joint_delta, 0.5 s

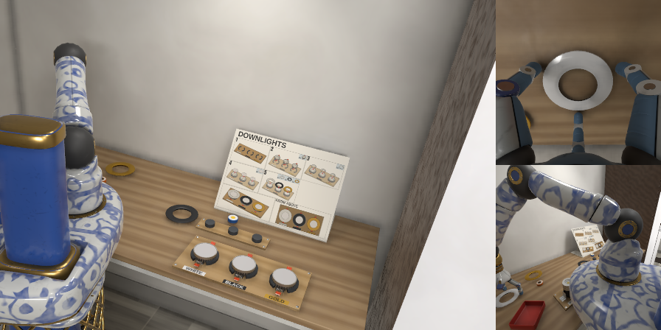R joints -22 58 4 84 -5 38 -16, 546 223 14, 0 0 -100, 72 69 0, 122, tips 0 -69 147, 60 35 147, -60 34 147. Torso joints 591. Base. Camera -986 -443 899, 89 -1 -45, 5 -99 13

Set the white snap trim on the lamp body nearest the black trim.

R500504500500500495500479t500513500i490494500m510494500 B500500500
